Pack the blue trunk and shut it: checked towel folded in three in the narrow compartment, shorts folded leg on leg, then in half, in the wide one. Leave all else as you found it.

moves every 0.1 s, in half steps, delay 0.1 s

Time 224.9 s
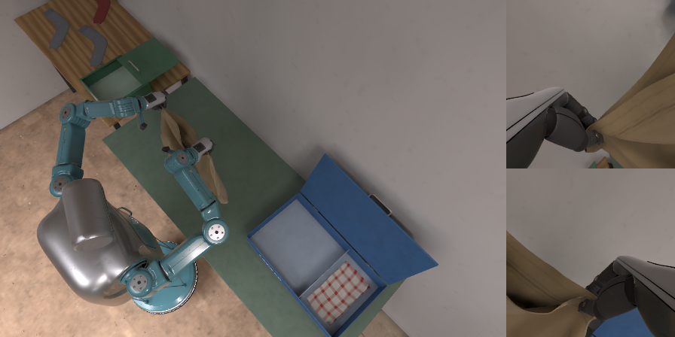C566 R464812410514596523569474567000t514537625i521551626m505550625e476800326 L414811462505595532429526435000t515462625i522451625m504454625e330804442

Re497490501 L500498500500498500500
hold
R500498500
L500498500
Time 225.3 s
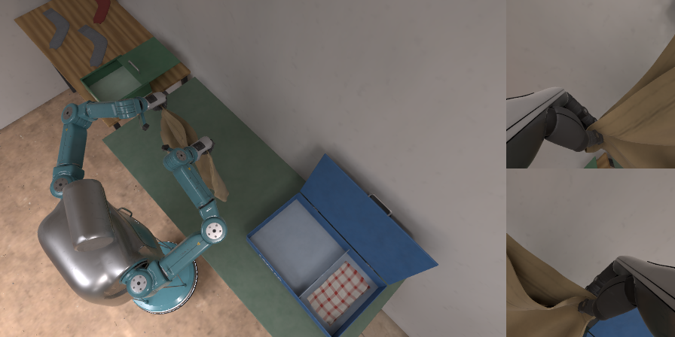C566 R465811410515597521570474567000t515537625i521551626m508550625e476799326 L414811462504595532430526433000t515462625i522451625m504454625e330804442

hold
hold
hold
hold
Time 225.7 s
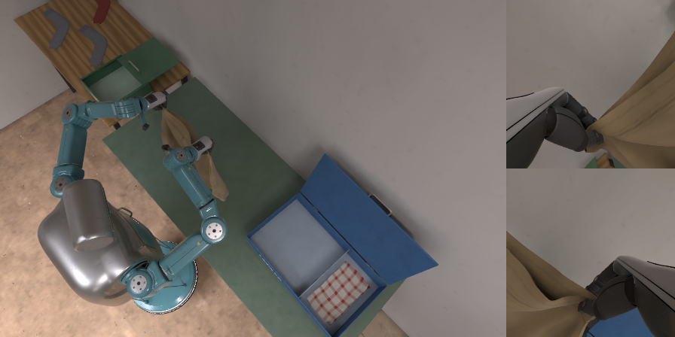C566 R465811410515597521570474567000t515537625i521551626m508550625e476799326 L414811462504595532430526433000t515462625i522451625m504454625e330804442

hold
hold
hold
hold
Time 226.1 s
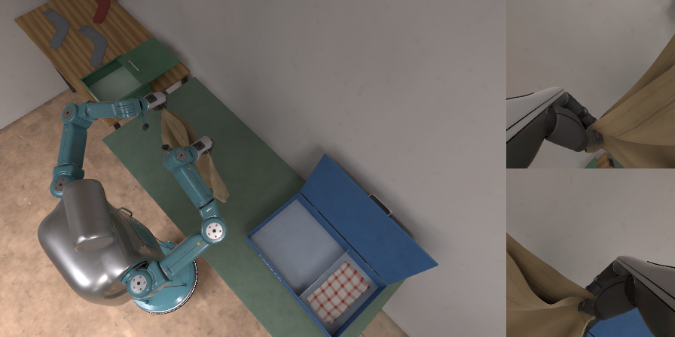C566 R465811410515597521570474567000t515537625i521551626m508550625e476799326 L414811462504595532430526433000t515462625i522451625m504454625e330804442

hold
hold
hold
hold
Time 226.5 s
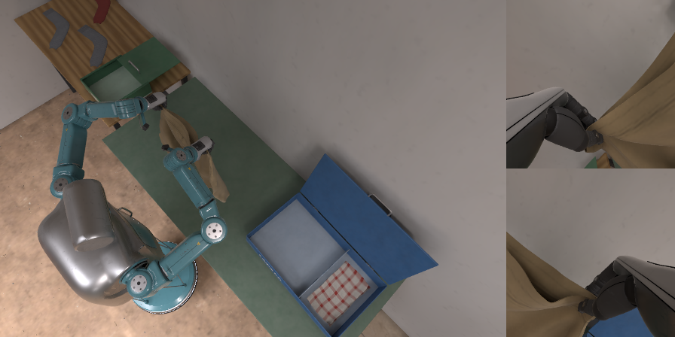C566 R465811410515597521570474567000t515537625i521551626m508550625e476799326 L414811462504595532430526433000t515462625i522451625m504454625e330804442

hold
hold
hold
hold
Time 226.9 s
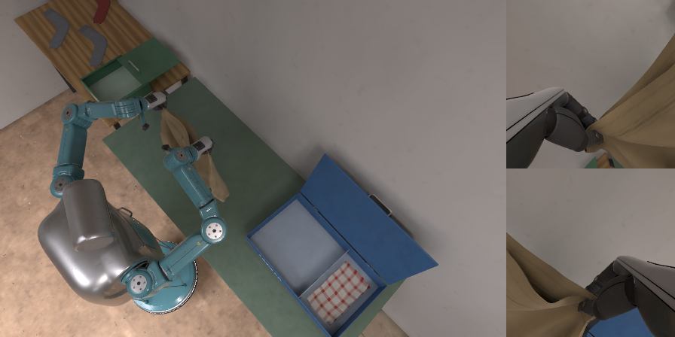C566 R465811410515597521570474567000t515537625i521551626m508550625e476799326 L414811462504595532430526433000t515462625i522451625m504454625e330804442

hold
hold
hold
hold
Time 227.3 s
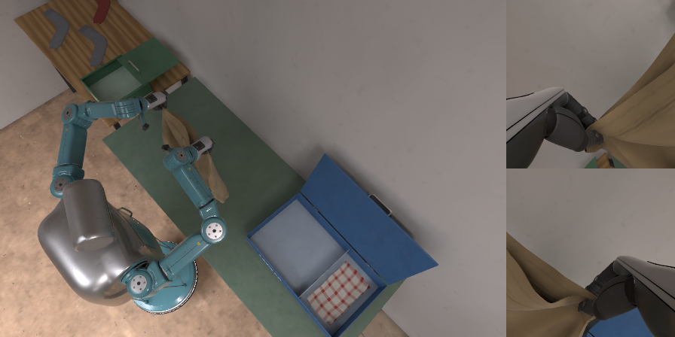C566 R465811410515597521570474567000t515537625i521551626m508550625e476799326 L414811462504595532430526433000t515462625i522451625m504454625e330804442

hold
hold
hold
hold
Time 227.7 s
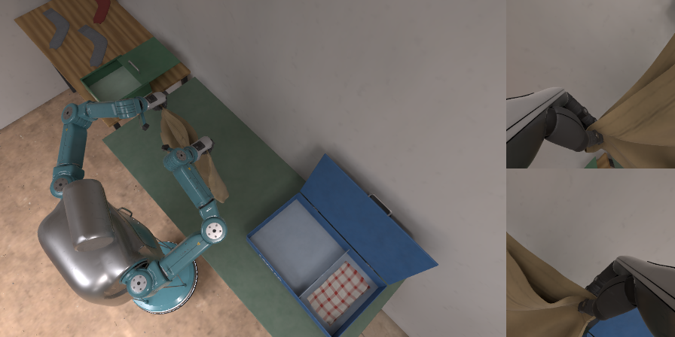C566 R465811410515597521570474567000t515537625i521551626m508550625e476799326 L414811462504595532430526433000t515462625i522451625m504454625e330804442

hold
hold
hold
hold
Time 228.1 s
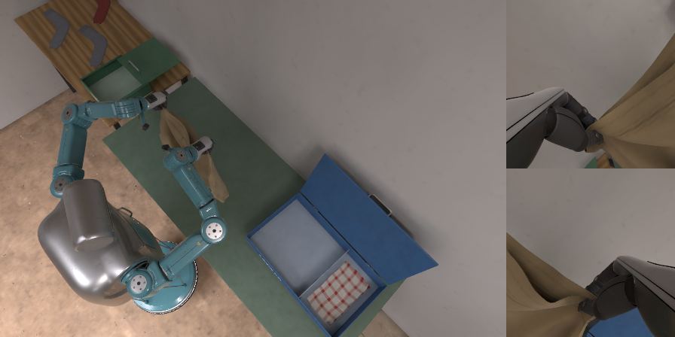C566 R465811410515597521570474567000t515537625i521551626m508550625e476799326 L414811462504595532430526433000t515462625i522451625m504454625e330804442

hold
hold
hold
hold
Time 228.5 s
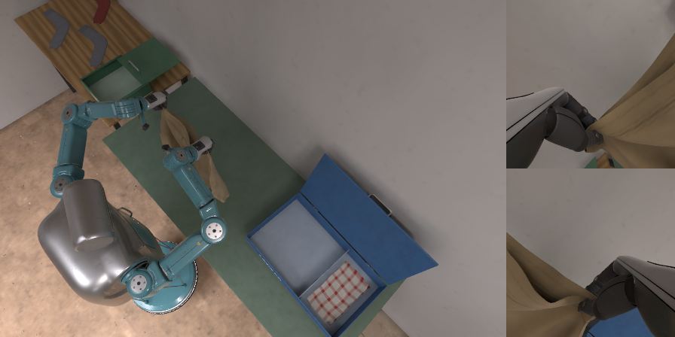C566 R465811410515597521570474567000t515537625i521551626m508550625e476799326 L414811462504595532430526433000t515462625i522451625m504454625e330804442

hold
hold
hold
hold
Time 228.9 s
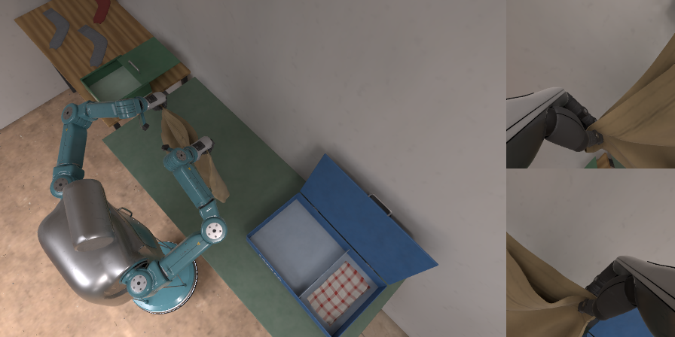C566 R465811410515597521570474567000t515537625i521551626m508550625e476799326 L414811462504595532430526433000t515462625i522451625m504454625e330804442

hold
hold
hold
hold
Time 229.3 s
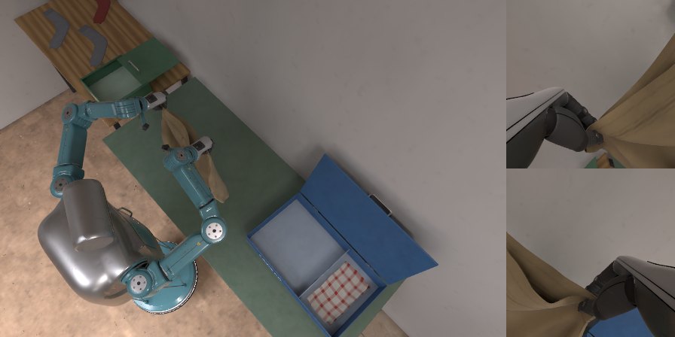C566 R465811410515597521570474567000t515537625i521551626m508550625e476799326 L414811462504595532430526433000t515462625i522451625m504454625e330804442

hold
hold
hold
hold
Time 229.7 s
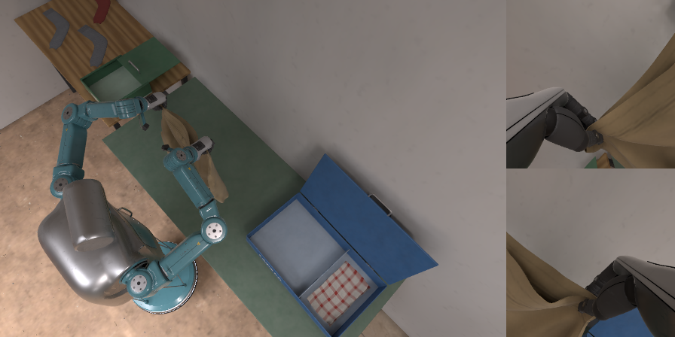C566 R465811410515597521570474567000t515537625i521551626m508550625e476799326 L414811462504595532430526433000t515462625i522451625m504454625e330804442

hold
hold
hold
hold
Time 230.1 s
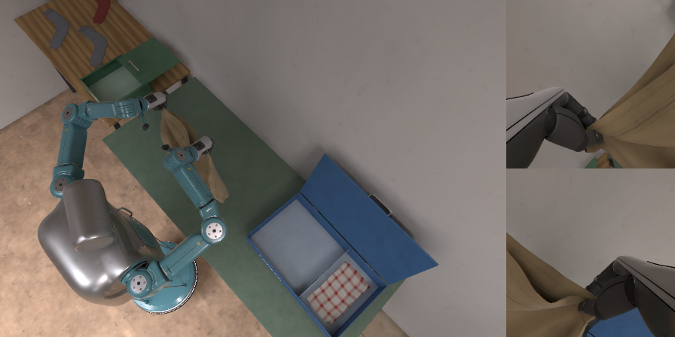C566 R465811410515597521570474567000t515537625i521551626m508550625e476799326 L414811462504595532430526433000t515462625i522451625m504454625e330804442

hold
hold
hold
hold
